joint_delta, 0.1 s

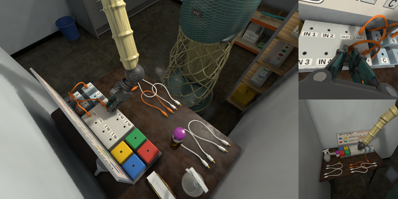R joints 121 2 26 106 57 48 -40, 819 -69 115, 65 -23 -73, -34 -94 0, 15. Torso joints 661. Base. Camera 951 336 801, -36 -35 -86, -65 76 -4

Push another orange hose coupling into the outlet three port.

R497499500499498500502485 B500500500
